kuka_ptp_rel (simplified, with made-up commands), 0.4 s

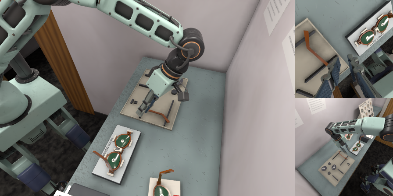R joints -56 48 -31 74 16 89 30, 417 281 966, -32 -31 -90, -4 -94 34, 22. Torso joints 347. Camera 638 -6 1460, -37 52 -77, 82 58 -1

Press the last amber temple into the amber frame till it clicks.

PTP_REL {A1 6.06, A2 2.00, A3 6.36, A4 -4.91, A5 4.49, A6 3.22, A7 -11.92}
